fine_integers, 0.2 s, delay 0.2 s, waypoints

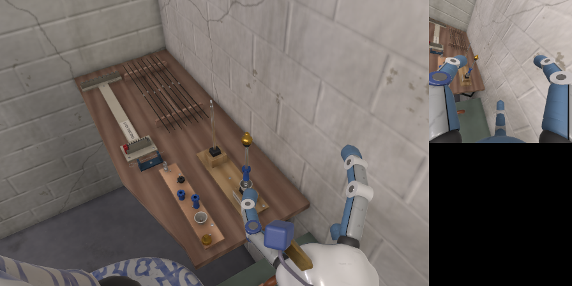R 313 -128 362, 69 71 -15, 73 -68 6, 127, tips 0 -71 147, 62 36 147, -62 36 147. Camera 87 -256 699, 41 58 -70, 78 -62 -5
31281,-12816,36234,-18827,-8753,-16704,12659,0,-7139,14695,6174,3556,14713,-6174,3555,14713

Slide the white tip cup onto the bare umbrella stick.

34963,-8604,29221,-21127,-10441,-14078,9969,0,-6115,14655,4690,2683,14668,-4690,2681,14668
